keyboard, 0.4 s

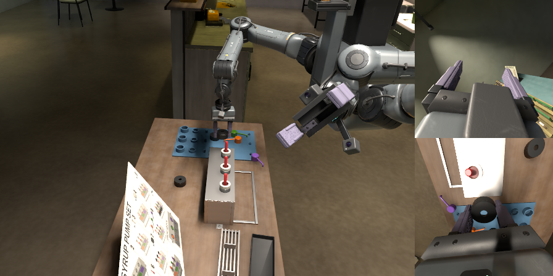R 88 781 1291, 2 100 -6, -100 2 -6, 50. L 168 258 476, -52 -22 -82, -58 80 16, 94. Base. Camera 1748, 2 53 85, 100 -3 0

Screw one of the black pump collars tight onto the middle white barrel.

R> d2 r35 s45 i1 q15 j1 x5
